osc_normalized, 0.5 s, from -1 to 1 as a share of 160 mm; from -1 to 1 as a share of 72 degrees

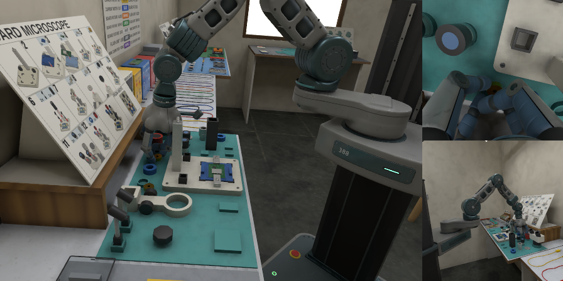R 448 -419 805, 3 -12 -99, 97 24 0, 22, tips 0 -16 157, -15 0 133, 0 25 161, -27 0 158. Base. Camera 868 204 1215, -64 -63 -43, -72 69 7

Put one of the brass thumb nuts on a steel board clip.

[-0.014, 0.015, 0.059, 0.000, 0.000, 0.000, 0.91, 0.000, -0.015, 0.013, -0.009, 0.000, -0.020, 0.000, 0.000, 0.000, 0.000, 0.000, 0.000, 0.000, 0.000, 0.000]
